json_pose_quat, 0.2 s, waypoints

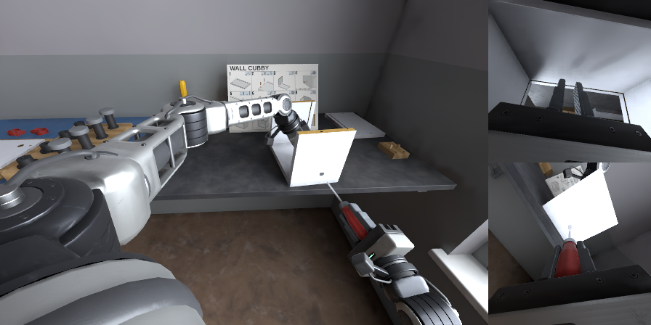R 504 108 840, 59 81 1, 21 -17 96, 27. L 656 319 849, 44 -35 -83, 65 76 3, 17. Base. Head 46 35. Camera 101 63 1214, 57 58 -58, 71 -70 0
{"right": {"position": [0.504, 0.108, 0.840], "rotation": [0.126, 0.308, 0.634, 0.699], "gripper": 0.027}, "left": {"position": [0.656, 0.319, 0.849], "rotation": [0.280, 0.334, 0.895, -0.090], "gripper": 0.017}, "base": [0.000, 0.000, 0.000], "head": [0.795, 0.616]}

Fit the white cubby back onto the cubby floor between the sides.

{"right": {"position": [0.499, 0.101, 0.839], "rotation": [0.124, 0.307, 0.633, 0.700], "gripper": 0.017}, "left": {"position": [0.658, 0.323, 0.872]}, "head": [0.794, 0.616]}
